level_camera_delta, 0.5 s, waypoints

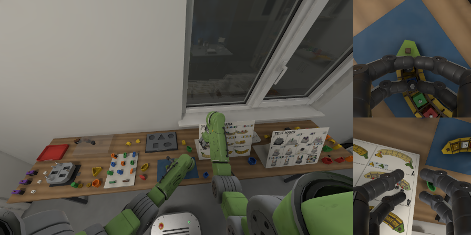R 201 700 410, 0 100 0, -94 0 -35, 20, tips 18 -18 146, 18 18 147, -18 17 146, -18 -17 146. L -39 878 324, -37 90 22, 53 1 85, 0, tips 18 8 130, 18 -4 130, -18 -12 130, -18 14 130. Base. Camera 916, 0 73 69, 100 0 0

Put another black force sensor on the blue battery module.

R500500500500500500501i500500500m500500500r500500500 L500504500501500499524t500512500i500484500m500493501r500506501 B500500500
